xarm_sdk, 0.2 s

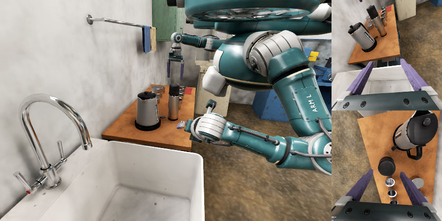R 341 -335 1118, 0 0 -100, 96 -28 0, 80. L 210 131 1022, 24 -77 -59, -96 -8 -29, 80. Camera 210 643 1357, 17 -88 -44, -98 -20 2
right.set_servo_cartesian([341.2, -335.0, 1118.3, 180.0, -0.1, 73.9])
right.set_gripper_position(850)
left.set_servo_cartesian([209.7, 131.2, 1022.4, -154.1, -49.3, -105.5])
left.set_gripper_position(850)

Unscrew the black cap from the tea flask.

right.set_servo_cartesian([341.1, -335.0, 1106.0, 180.0, -0.1, 73.9])
left.set_servo_cartesian([209.7, 131.2, 1010.2, -154.1, -49.3, -105.5])
